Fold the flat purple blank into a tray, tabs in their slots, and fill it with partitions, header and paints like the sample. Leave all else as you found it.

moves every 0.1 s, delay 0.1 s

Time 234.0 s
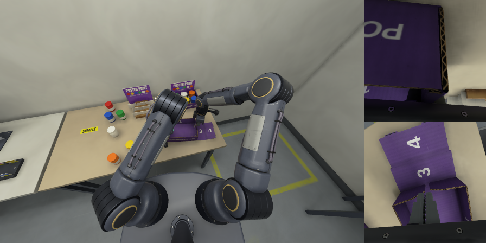C555 R532675363499600499475499403000e570564319 L472693368495575566400499493009e493574313 E499555

R522502501498532502500
R522502500498532501500
R521502501498532501500
R521501501499532501500
R522501501499532501500
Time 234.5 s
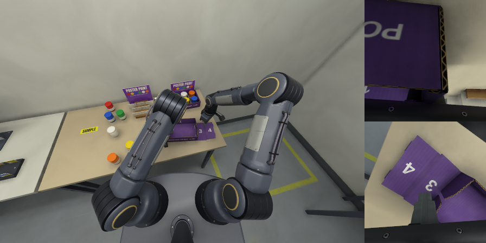C555 R544676364495600498426495433000e573562317 L472693368495575566400499493009e493574313 E499555

R521501501498532501500
R521503501498532501500
R521504502499531501500
R524507502499527501500
R527510504499521501500
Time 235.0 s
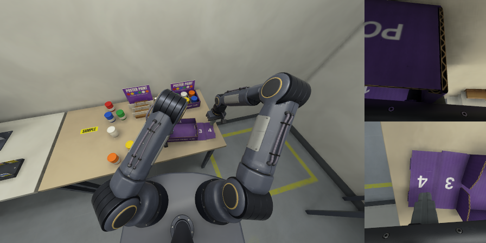C555 R555678366492600499402492482000e576562316 L472693368495575566400499493009e493575313 E499555

R527514504499512501500
R522515504500504500500
R514511502
hold
hold
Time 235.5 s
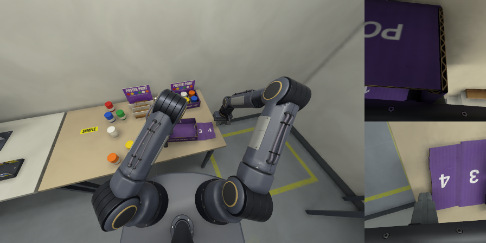C555 R565684367491600499401491493000e580566317 L472693368495575566400499493009e492574313 E499555

hold
R499499500
R499501499
R499512497
R498524494
R495530492500501502500 L499504499
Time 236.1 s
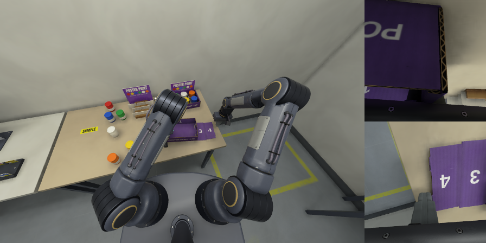C555 R565687367491600499401491493000e580569319 L472693368495575566400499493009e493575314 E499555

R491527492500501505500
R488512494499500513500
R487496497499500521540
R484487498499500526540
R481483498499500525540
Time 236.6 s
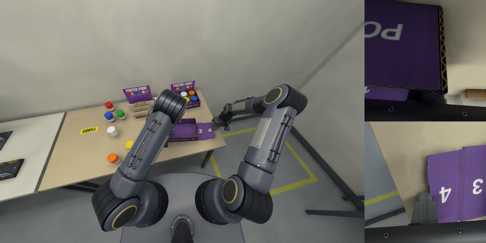C555 R561694364471596499405471494000e594578317 L471693368495575566400499493009e492575314 E499555

R477477498499500516540
R474472499499499507536e504493493 L501504500502500500500
R476470502500500502500e494485496
R476472504
R473474506500500499500
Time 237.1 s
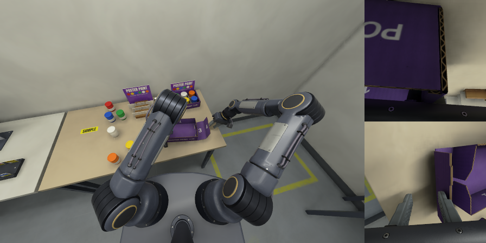C555 R551682365453588497412453495043e597575313 L471693368494575566400499493009e493575314 E499555

R471476507500500497500
R469482508500500495500
R468489508501500495500 L500504499
R466497507503501497500
R467505506506503499500
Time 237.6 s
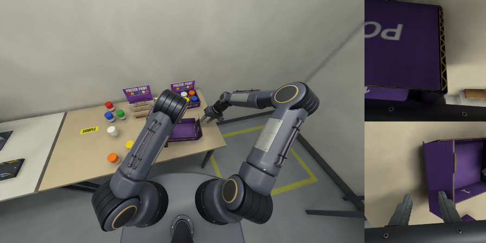C555 R536673369459591498409459494043e586569317 L471693368494575566400499493009e493575314 E499555

R473512505510505500500
R482515505513506500500
R492511502510505500500
hold
hold
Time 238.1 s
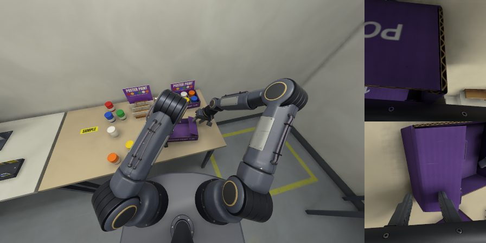C555 R526678371459590515409459495044e582568319 L471693368494575566400499493009e493575314 E499555

hold
hold
R500501500500500500500e492497502
Re485494502
Re482492502
Re481493502
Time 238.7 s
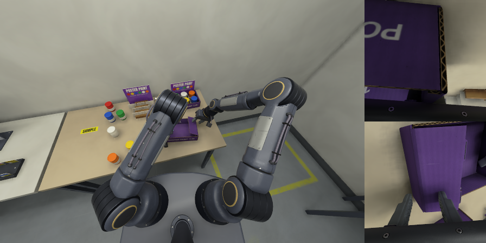C555 R526679371458590515409458494044e578566319 L471693368494575566400499493009e493575314 E499555

R498502501502501499500
R491507502510503497500
R485511503517505494500
R486512501519505488500
R491511499519505483500
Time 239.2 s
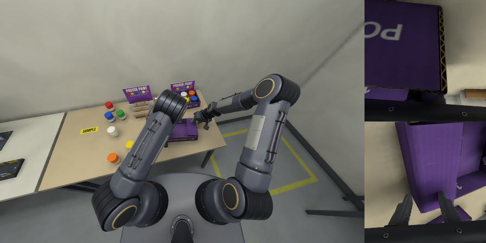C555 R523682372464588531407464493043e566563320 L471693368494575566400499493009e493575314 E499555

R495511499519504480500e416492500
R498513499519503480500e418505499
R503516500518502481500e424518500
R507518501516500482460e438526502
R512515499512500485460e461524504
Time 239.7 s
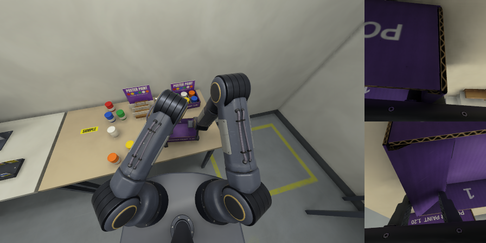C555 R523688372496579561400500493044e528566320 L472693368494575566400499493009e493575314 E499555

R513510497506500489460e484517505
R510506497502500494500e495509503
hold
R504500500500501499490
R503501500500501499490
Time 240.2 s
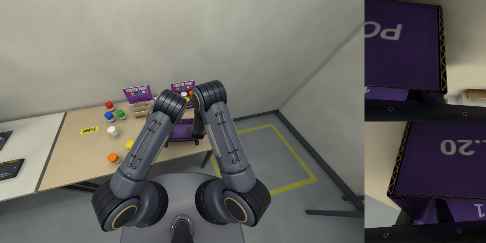C555 R526691372504573568401512492023e525570321 L472693369496575566400500494009e492575314 E499555

R501502499500501498490
R500501499500501497478 L498504499
R500500499
hold
hold
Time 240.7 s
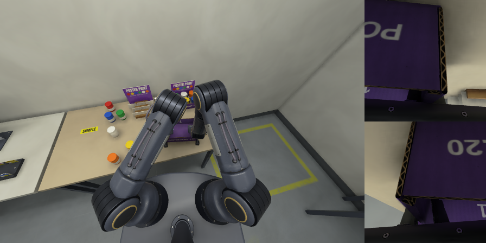C555 R527691372504573568401512493013e525570321 L472693368495575566400499494009e492575314 E499555

hold
R499503499500500498497
R499506499
R499508499500501497497
R500510499500501497497
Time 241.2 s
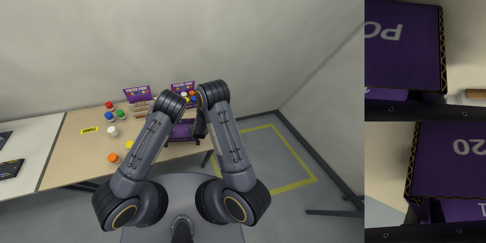C555 R527691372503573568401511492012e526571322 L472693369495575566400499494009e492575314 E499555

R500511499
R500510499499500498496
R500510499
R500512499
R500512499
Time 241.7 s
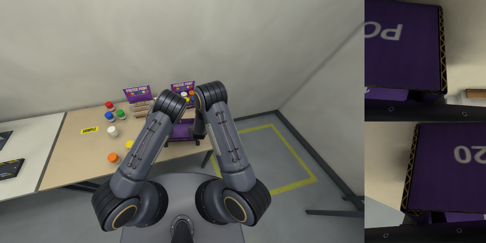C555 R527693372504573568401513492015e525572323 L472693369495575566400499494009e493575315 E499555

R500512499
hold
hold
hold
R500511500502500499515
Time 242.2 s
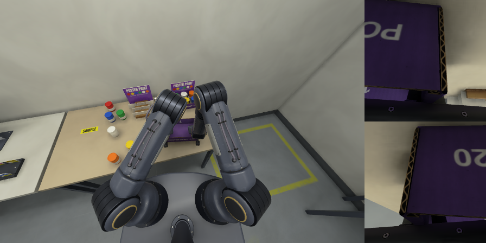C555 R527693372504575566401513492014e525572323 L472693369495575566400499494009e493575315 E499555

R500512500
hold
hold
hold
hold
hold
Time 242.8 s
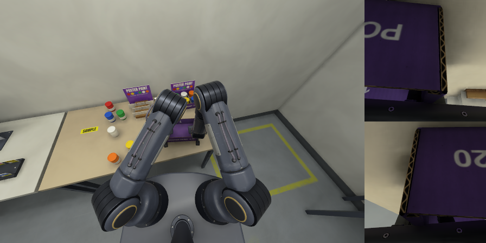C555 R527694372505576565401513492030e525572323 L472693369495575566400499494009e493575315 E499555

hold
R500510501
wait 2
R498502501504501505500
R497493501503501509500
R497483500501500510500
R497474498498500508500
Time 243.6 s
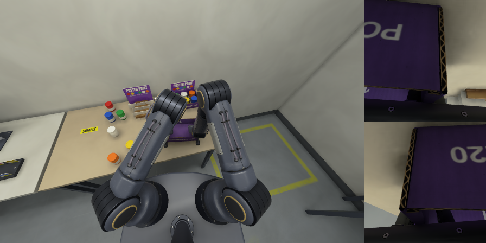C555 R527692372500576565400506493030e532569322 L472693368495575566400499494009e493574314 E499555

R499466495491500504500
R499460493486500500500 L498503499
R499455494486500499500 L494495499
R498454495489500500500 L486487498502498501500
R499460496494500500500 L468486495501495501500
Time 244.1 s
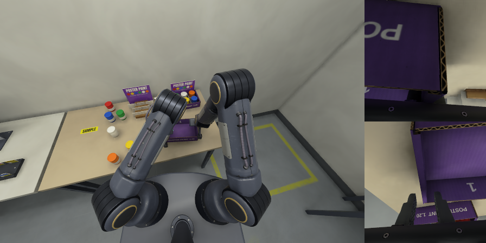C555 R526673369496587550400500493030e532550305 L471692368495574567400499493009e492573313 E499555

R500470497 L452492493500493500500
R500484499 L443498493500492499500e463498519
R500494500 L442500493500492499500
L452501493500493500500
L461504494500494500500
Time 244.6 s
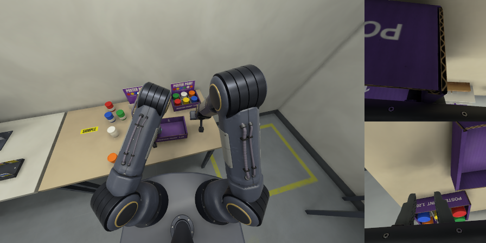C555 R526663368496588547400500492030e531545298 L446689365487574566402499481009e475571320 E499555

L477510496
L489514498
L498511499
hold
hold
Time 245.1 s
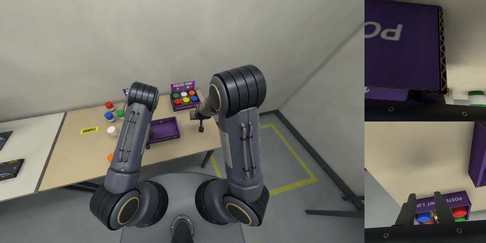C555 R526663368496588547400500493030e531545299 L437693364484575565403499477009e469575324 E499555

hold
L499502499502500501525
hold
hold
hold
L500503499
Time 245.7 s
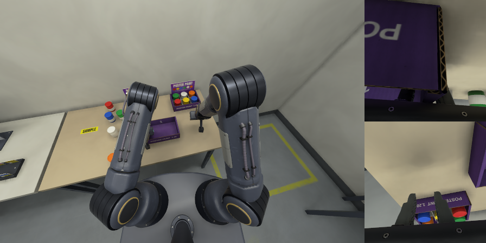C555 R526663369496588547400500493030e531545299 L437693364484574565403499477034e469575324 E499555

hold
L500499499
L499491499
L499480497498500500500
L501470494492500498500
L503464492487500497500
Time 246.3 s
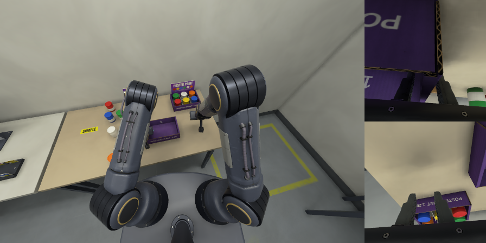C555 R526663368496588547400500493030e531545298 L437688363484576563403499477034e466565319 E499555

L503461490484500496500
L502462492486500497500
L501467495
L501479497
L501490498
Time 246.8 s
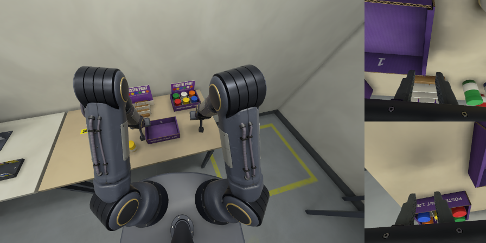C555 R527663369496588547400500493030e531545299 L438670360488588547403499478034e456546302 E499555

hold
L500499500
hold
B503501500
B512506500
B525512500
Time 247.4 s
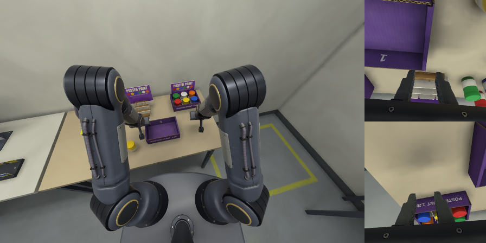C555 R526663369496588547400500493030e530545300 L438669360488588547403499478034e455546303 E499555

B538519499
B548523499
B554526499
B556527500
B556528499
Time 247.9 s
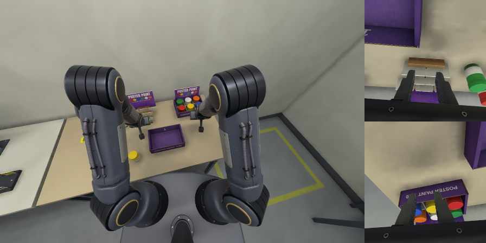C555 R526663369496588547400500493030e529546302 L438669360488588547403499477034e454546305 E499555

B552526499
B544521499
B535517500
B521510500
B510505500
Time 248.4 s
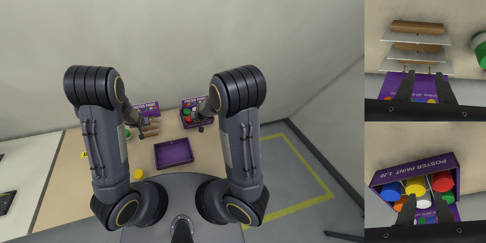C556 R527664368496588547400500493030e531545298 L438669359488588546403499478034e456546301 E499555

hold
hold
hold
hold
R492502501495505501500
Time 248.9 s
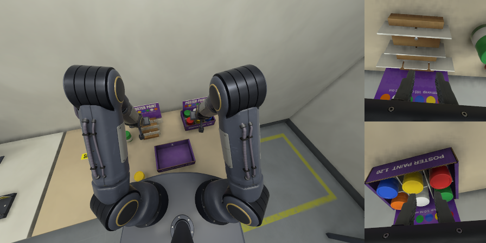C555 R526663368496588547400500493030e531545299 L438669360488588547403499477034e456546302 E499555

R483503501490510503500
R472505502485516505500
R466507503481520505500
R460508503478522506500
R459507503477523506500
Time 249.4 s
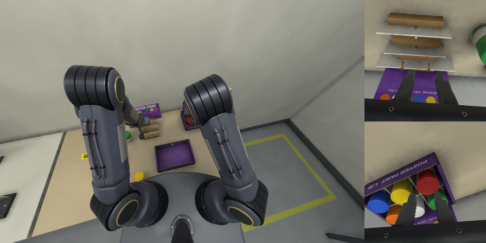C555 R514666370499597525402495518030e510556299 L438669360488588547403499477034e456546302 E499555

R459507503477524507500 L501499499
R459506503477524507500
R457506503479524510500
R456505504480524513500
R455504506483523517500
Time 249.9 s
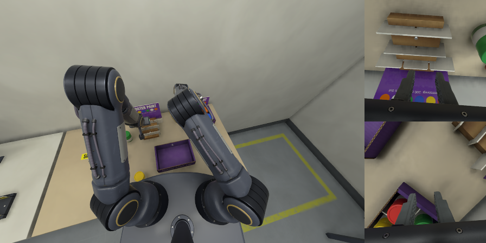C555 R492670372488599488419498559030e507574313 L438669360488588547403499477034e456546301 E499555

R454504508486524520500
R454503508487524521500e513524521
R454502509487524521500
R454502510487524521500
R457502510489523519500
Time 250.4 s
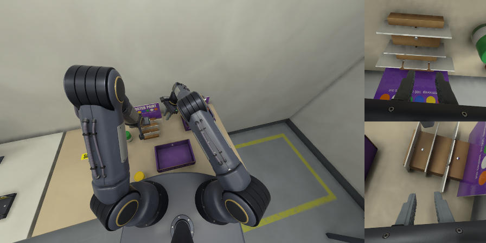C555 R468672376449583476452496588030e513587323 L438669360488588547403499478034e456546301 E499555

R465501509491519516500
R474500507493515512500
R486499504496508507500
R495499501499503503500
hold
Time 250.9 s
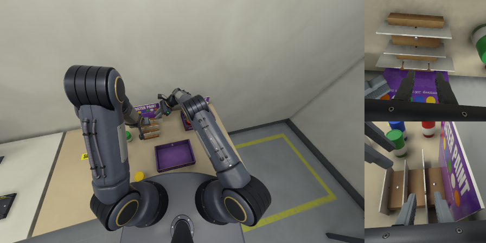C555 R454673380428567482476501597030e516593326 L438669360488588547403499477034e456546301 E499555

hold
hold
R501511498
R501523498
R502531497500500501500
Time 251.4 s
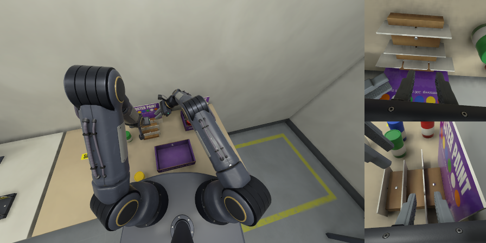C555 R454678380428567482476500597030e516595327 L438669360488588547403499477034e456546302 E499555

R502528498
R502519498
R501508499
hold
hold
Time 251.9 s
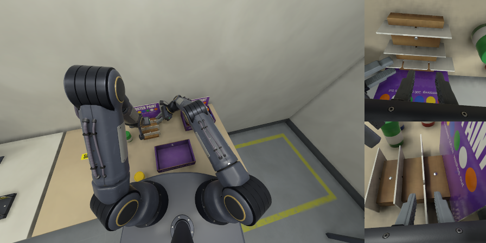C555 R455686380428567482476500597030e516602329 L438669360488588547403499477034e456546301 E499555

R500499499500499500470
hold
hold
hold
hold
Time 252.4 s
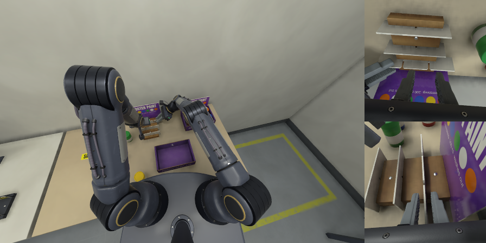C555 R455686380428567481475500597002e516602329 L438669360488588547403499477034e456546301 E499555

hold
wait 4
R501499498 L501499498
hold
L502499498
R501499499
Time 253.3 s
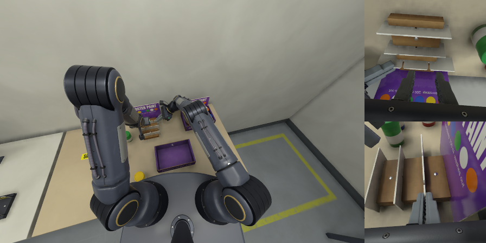C555 R455686379428567482475500597002e516602329 L438669360488588547403499478034e456546301 E499555

L501499499
R501497499
R501486499e498491496
R501472499e497480493
R501459499
R502454496
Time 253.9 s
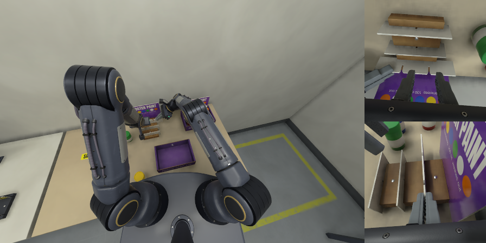C555 R455679379428567482475500597002e516594327 L439669360488588547403499477034e456546301 E499555

R511460486500501500500
R521469472500503500500
R531483459500504500500e511449480
R537491451500504500500e515453479 L501499498500501500494
R540497448500504500500e519459480 L503500498498506500500
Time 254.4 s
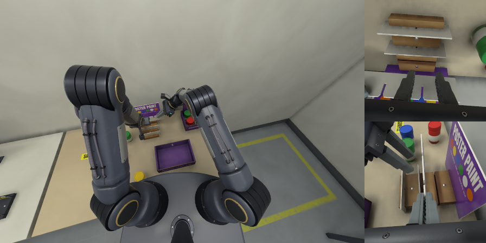C555 R464663367427566485480500598002e521569318 L439669360488588547403499478034e456546301 E499555

R541498444499503500500e523464482 L505499500496512501500
R539498443498501499500e523470484 L509500500494520501500
R540498443498501499500e524474484 L511501498493526501500
R541498443498501499500e525477485 L510502497492530501500
R541498443499501500500e526480486 L511501497491532502500
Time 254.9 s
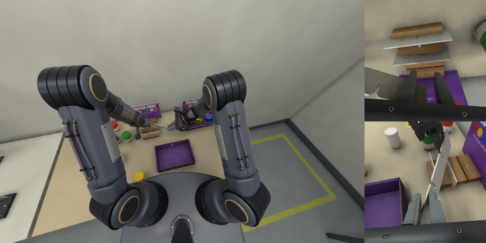C555 R485662341426566494491499600000e534552308 L442670358501592539401497510028e437546300 E499555

R537498452499502500500e524484488 L510501495491529502500
R524499469e514491493 L507500496494518501500
R509500489
hold
R501501500500500499500
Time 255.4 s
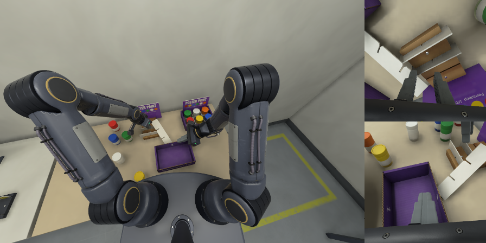C555 R497661325425566495493500600000e540547305 L446670357510596527409498542028e426549299 E499555

hold
R500499499500500500500 L500499499500500500500
hold
hold
R501500499
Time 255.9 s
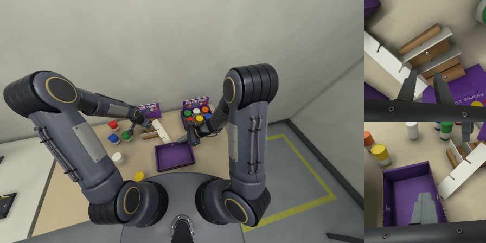C555 R497661325426567495493500600000e540547304 L445671357510596527409498542028e425549299 E499555

hold
hold
R500499499
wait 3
R511500499 L503500498498506502532
R522500500 L507500496497513504500
R534499500 L511501495495521506500
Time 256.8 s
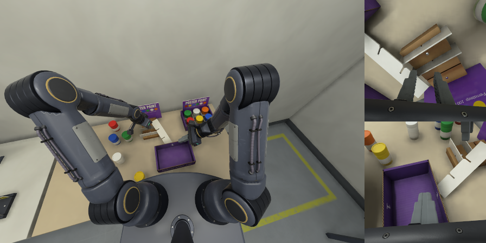C555 R501661325426567495493500600000e543547305 L447671356510597524413497549028e425550300 E499555

R541499500 L514502493493527508500
R538500500 L515502493492530508500
R529500500 L515502492492531508500
R516500499e504502502 L514502492492531509500
L514502493492531509500
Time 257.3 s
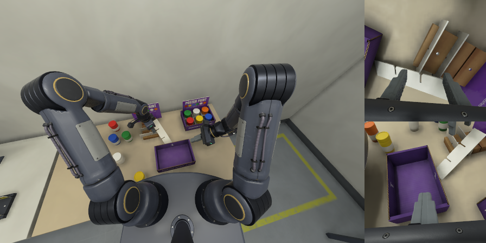C555 R517661326425566495494500600000e551548306 L454672353503600506451496587060e427554305 E499555

L514502493491531509500
L513501493492531509500
L514501494496531510500
L513501496501530511500
L513502497503531512500
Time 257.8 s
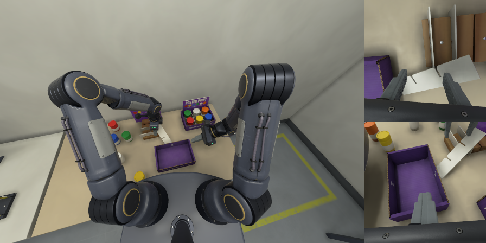C555 R517661325426567495493500600000e550548306 L461673350486599500504501600060e435556311 E499555

L513501497503531512500
L513501497503531512500
L513501498504531512500
L514501498503530511500
L514500498503529511500
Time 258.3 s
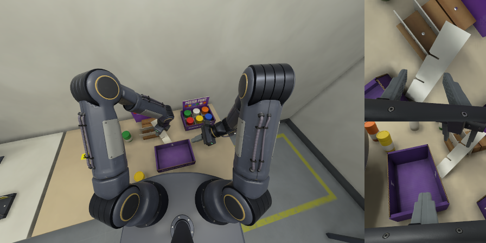C555 R517661325426567495493500600000e550548306 L468674350469593520561503579060e448555312 E499555

L511500499503524509500
L508500498502518507500
L504500499501509504500
L501500499500503501500
hold
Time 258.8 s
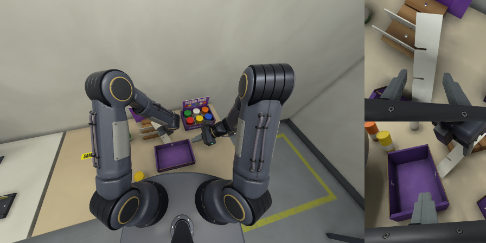C555 R517661325426567495493500600000e550548306 L471674349467590529576508564060e455555312 E499555

L500499499
R500499499
hold
R499499500
hold
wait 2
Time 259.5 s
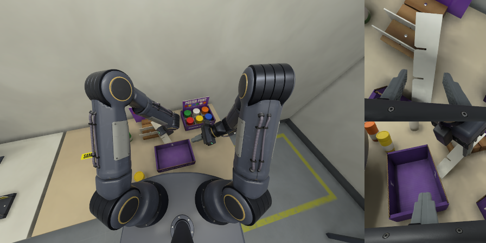C555 R516661326426567495493500600000e550548306 L471674349467590529576507564060e455555312 E499555

L496508502501501499500
L492518504
L489525506501501499500
L489526508
L491522506
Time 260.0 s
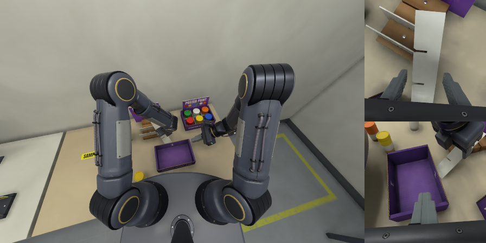C555 R516661326426567495493500600000e550548306 L468682352468590531577506563060e456560316 E499555

L494515504
L497506502
L499501500
hold
L500500499500500500494
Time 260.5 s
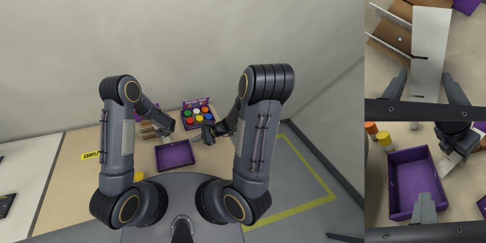C555 R516661326426567495493500600000e550548306 L466688354468590531577506563060e457563319 E499555

hold
hold
hold
hold
L500499499501500500494
hold
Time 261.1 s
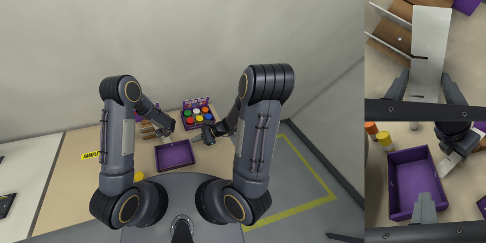C555 R516661326426567495493500600000e550548306 L466688354468590531577505563050e457564319 E499555

L500500499500500500494
hold
hold
hold
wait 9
R497499502505497500528 L500491499
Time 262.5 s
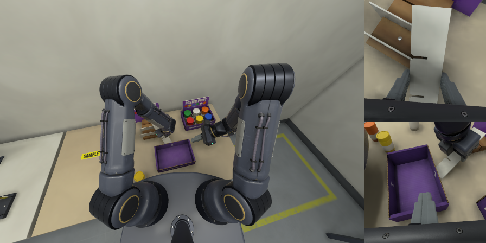C555 R516661326426567495493500600000e550548306 L466688354468590531577505563049e457564319 E499555

R493498506512494501500 L500481499
R489497510519491501500 L500469499
R486497513523488502500 L500463499500499500500
R485496515526487502500 L500461497498496500500
R484496516528486503500e501503504 L501463494496491499500
